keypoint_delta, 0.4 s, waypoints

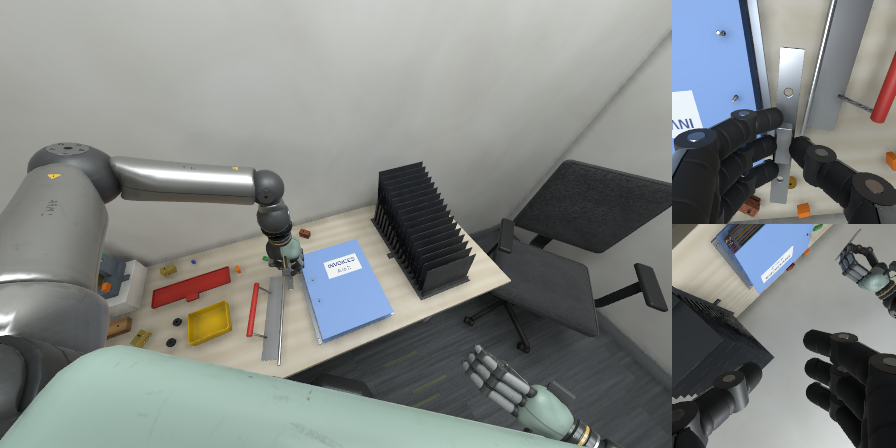R 309 558 90, -56 26 79, -71 -64 -29, 32, tips 0 -26 145, 23 23 147, 0 24 147, -23 24 146. L -148 623 348, -1 100 0, -98 -1 -18, 8, tips 0 13 145, 23 -10 146, 0 -13 147, -23 -10 146. Base. Head 10 50. Camera 797, 0 77 64, 100 0 0

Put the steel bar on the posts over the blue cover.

R500500500503503501497497498t500500500i500500500m500500500r500500500 L551522479511501498494500501t500495498i500501500m500506498r500500500 B500500500
